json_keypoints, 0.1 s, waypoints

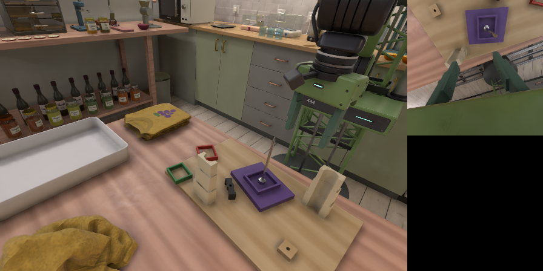R 702 87 196, 1 -1 -100, -17 -99 0, 69. Base. Camera 1131 191 437, -61 -57 -56, -71 71 5
{"arm": {"points": [700.7, 87.5, 316.5, 709.3, 130.9, 196.3, 694.2, 42.9, 196.6]}, "base": [0.0, 0.0, 0.000]}

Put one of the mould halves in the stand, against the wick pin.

{"arm": {"points": [697.8, 113.8, 311.4, 704.9, 159.3, 191.5, 689.5, 69.0, 191.3]}, "base": [-0.1, -0.5, 0.000]}
